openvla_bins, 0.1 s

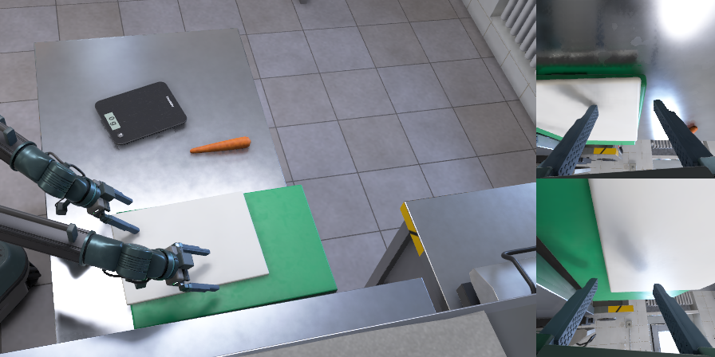R -141 218 1555, 58 19 79, -28 -87 41, 80. L -344 92 1635, 52 37 77, -30 -76 57, 80. Camera 1473, 13 -56 -82

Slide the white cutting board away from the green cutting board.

128 128 128 128 127 129 255 127 127 127 129 129 127 255
